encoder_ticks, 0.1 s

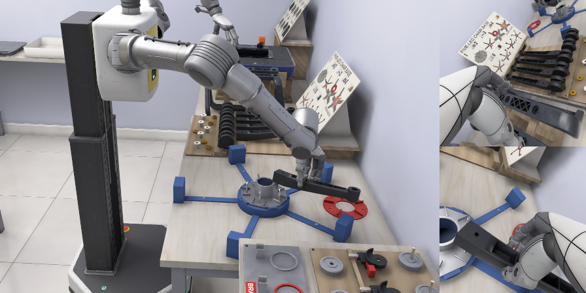R joints 89 70 -127 82 -30 28 113, 641 -357 915, -8 -16 -98, 59 79 -17, 28, tips 15 28 134, 26 71 135, 7 72 135, -11 72 132. L joints 49 131 -70 115 152 -45 -65, 365 579 1093, 0 0 -100, -77 64 0, 104, tips 9 10 133, 25 -112 135, 6 -113 135, -11 -113 131. Torso joints 758. Base. Camera 380 -1512 1620, 0 89 -46, 100 2 4
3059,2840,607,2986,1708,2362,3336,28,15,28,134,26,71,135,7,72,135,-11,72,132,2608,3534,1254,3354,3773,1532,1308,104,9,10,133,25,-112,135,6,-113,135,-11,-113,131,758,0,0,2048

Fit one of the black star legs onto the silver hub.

3059,2840,607,2989,1705,2355,3337,13,19,67,118,23,50,127,6,60,130,-11,64,129,2608,3533,1254,3353,3772,1532,1308,104,9,10,133,25,-112,135,7,-113,135,-11,-113,131,758,0,0,2048
